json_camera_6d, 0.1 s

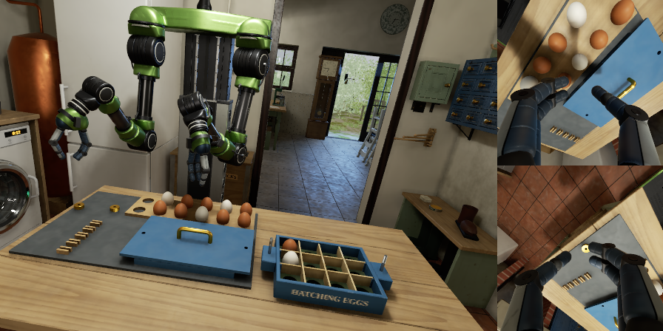R -588 -35 904, -21 96 21, 62 -4 79, 25, tips 0 -22 145, 12 20 146, -12 20 146. L -160 42 879, -8 96 26, 52 26 -81, 34, tips 0 26 146, 12 -25 146, -12 -25 147. Base. Camera 501, 12 -94 -32
{"right": {"position": [-0.588, -0.035, 0.904], "rotation": [-0.761, -0.291, 0.580, 0.616, -0.041, 0.787], "gripper": 0.025, "thumb": [0.000, -0.022, 0.145], "index": [0.012, 0.020, 0.146], "middle": [-0.012, 0.020, 0.146]}, "left": {"position": [-0.160, 0.042, 0.879], "rotation": [0.848, -0.075, 0.525, 0.525, 0.259, -0.811], "gripper": 0.034, "thumb": [0.000, 0.026, 0.146], "index": [0.012, -0.025, 0.146], "middle": [-0.012, -0.025, 0.147]}, "base": [0.000, 0.000, 0.000]}

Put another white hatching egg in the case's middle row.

{"right": {"position": [-0.588, -0.035, 0.904], "rotation": [-0.761, -0.291, 0.580, 0.616, -0.041, 0.787], "gripper": 0.025, "thumb": [0.000, -0.022, 0.145], "index": [0.012, 0.021, 0.146], "middle": [-0.012, 0.021, 0.146]}, "left": {"position": [-0.224, 0.027, 0.921], "rotation": [0.936, 0.001, 0.351, 0.337, 0.278, -0.899], "gripper": 0.034, "thumb": [0.000, 0.025, 0.146], "index": [0.012, -0.025, 0.146], "middle": [-0.012, -0.025, 0.147]}, "base": [0.000, 0.000, 0.000]}
